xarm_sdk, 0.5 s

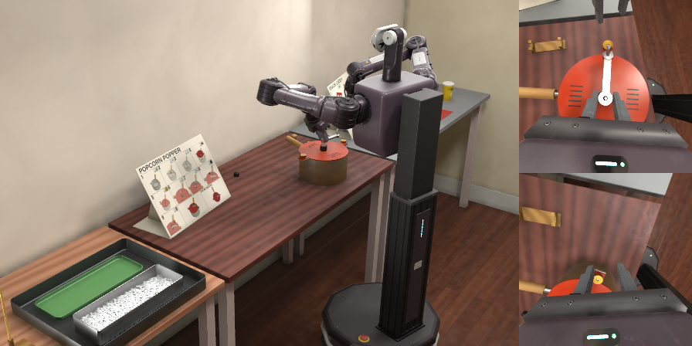R 437 -193 964, 0 0 -100, -87 -49 0, 42. L 431 -12 970, 1 -48 -88, -100 -2 0, 26. Base. Camera -1632 1949 2146, 71 -55 -43, -61 -79 0
right.set_servo_cartesian([437.4, -192.9, 964.4, -179.9, 0.2, -60.6])
right.set_gripper_position(325)
left.set_servo_cartesian([431.0, -12.0, 969.6, -180.0, -28.7, -88.8])
left.set_gripper_position(201)
base.move(0.0, 0.0, 0.0)

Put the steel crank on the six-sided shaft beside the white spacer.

right.set_servo_cartesian([437.5, -192.9, 964.4, -179.9, 0.2, -60.6])
left.set_servo_cartesian([431.5, -11.2, 967.5, -179.9, -28.7, -88.8])
left.set_gripper_position(355)
base.move(0.0, -0.1, 0.0)
